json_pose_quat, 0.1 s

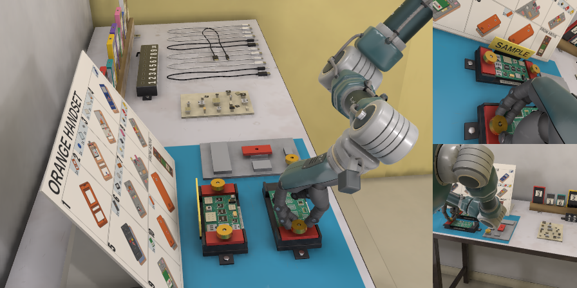R 446 111 44, 1 1 -100, 85 -53 0, 12, tips 6 34 122, 24 62 124, 6 59 123, -10 43 56, -22 42 51. Base. Camera 630 741 616, -6 -84 -54, -100 9 -2
{"arm": {"position": [0.446, 0.111, 0.044], "rotation": [0.001, -0.876, -0.483, -0.004], "gripper": 0.012, "thumb": [0.006, 0.034, 0.122], "index": [0.024, 0.062, 0.124], "middle": [0.006, 0.059, 0.123], "ring": [-0.010, 0.043, 0.056], "little": [-0.022, 0.042, 0.051]}, "base": [0.000, 0.000, 0.000]}

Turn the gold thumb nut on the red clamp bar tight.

{"arm": {"position": [0.448, 0.114, 0.046], "rotation": [0.001, -0.875, -0.484, -0.003], "gripper": 0.000, "thumb": [0.022, 0.052, 0.116], "index": [0.022, 0.053, 0.121], "middle": [0.006, 0.054, 0.122], "ring": [-0.010, 0.042, 0.056], "little": [-0.021, 0.041, 0.051]}}
